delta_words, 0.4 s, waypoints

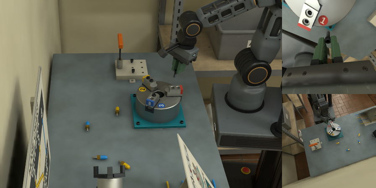R 184 1002 1408, -12 99 1, -73 -9 68, 12. Base. Camera 1162, 3 63 78, 100 -5 0

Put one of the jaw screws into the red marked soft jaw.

R right 5 down 3 near 48 ccw 8 tipright 7 close 12 B500500500
